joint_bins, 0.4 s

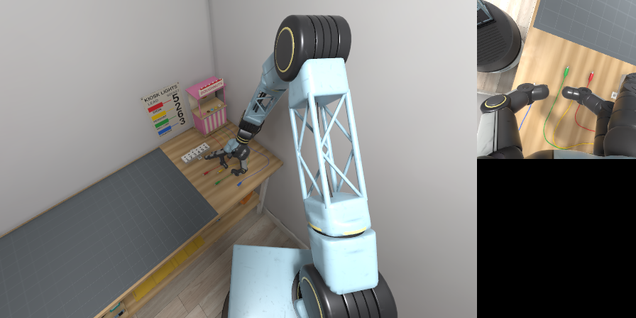R joints -13 48 7 107 30 40 -69, 582 293 123, -29 33 -90, 51 85 15, 21, tips 0 -25 158, 30 121 160, 0 19 159, -30 121 160. Torso joints 624. Camera 14 208 968, 60 4 -80, 7 -100 0

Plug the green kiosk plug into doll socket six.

110 148 112 120 180 130 114 38 128 128 128 128 129 127 128 130 128 128 129 127 128
